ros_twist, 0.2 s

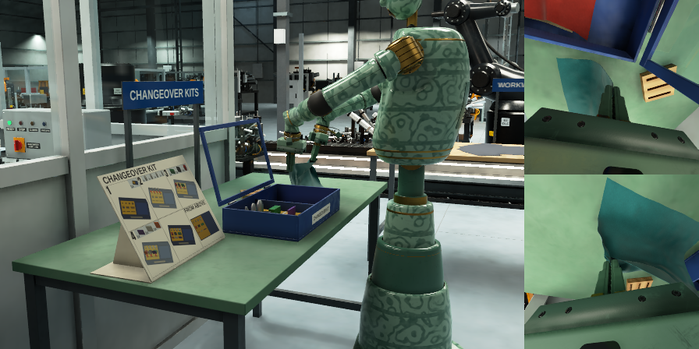R 450 -281 147, 23 16 -96, -56 83 1, 2. L 481 4 145, 9 -11 -99, 99 -9 10, 2. Base. Camera -100 2101 504, 31 -93 -17, -95 -32 -1

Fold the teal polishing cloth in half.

right_twist: {linear: {x: 0.002, y: -0.002, z: -0.007}, angular: {x: 0.00, y: 0.00, z: 0.00}}
right_gripper: {position: 0.000}
left_twist: {linear: {x: -0.004, y: -0.002, z: -0.007}, angular: {x: 0.01, y: -0.02, z: 0.04}}
left_gripper: {position: 0.000}
cmd_vel: {linear: {x: 0.000, y: 0.000}, angular: {z: 0.00}}
